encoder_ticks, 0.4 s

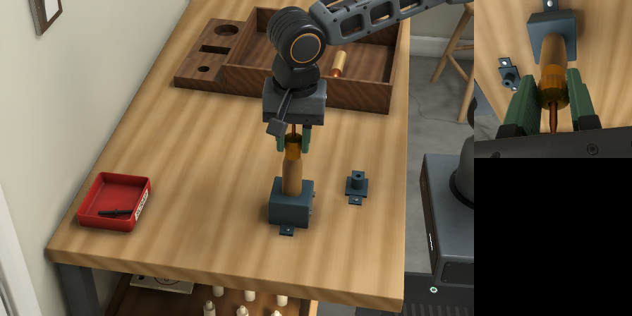R joints -25 11 93 0 76 116, 447 182 165, -1 0 -100, 100 -2 -1, 29. Torso joints 356. Base. Camera 417 1068 835, 11 -77 -62, -99 -12 -2
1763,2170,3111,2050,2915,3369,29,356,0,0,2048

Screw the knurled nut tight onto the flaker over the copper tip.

1761,2170,3111,2046,2915,3859,0,356,0,0,2048
